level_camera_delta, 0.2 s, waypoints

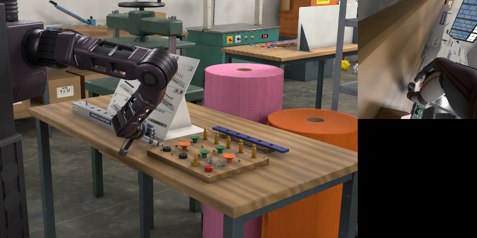R -71 536 1616, 77 54 34, -40 0 92, 14, tips 13 21 105, 13 57 106, 6 36 62, -8 34 55, -18 33 50. Base. Camera 550, 0 27 96, 100 0 0

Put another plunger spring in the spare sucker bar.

R500505499500500500501t500500500i500500500m500500500r500500500l500500500 B500500500
